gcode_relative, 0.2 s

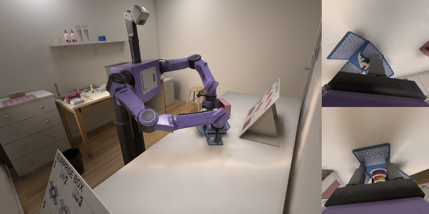R 560 -73 19, -16 48 -86, -95 -32 0, 55. L 512 56 79, -1 4 -100, 56 83 3, 0. Camera 672 -899 552, -44 82 -37, 90 44 -9

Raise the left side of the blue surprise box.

T1 G91 G1 X0.0 Y-0.1 Z0.0 A0.0 B0.0 C0.0 S55.8
T2 G91 G1 X-8.4 Y27.2 Z2.8
